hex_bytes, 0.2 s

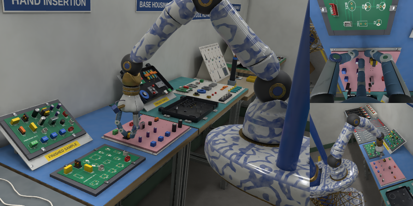R -65 460 1043, 1 100 -1, -48 1 88, 17, tips 0 -17 147, 14 9 147, -14 8 146. Base. Camera 510, 2 31 95, 100 -5 0

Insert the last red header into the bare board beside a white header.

6ABA828007F77FA7F3E0D800800800800800800800800800800800800
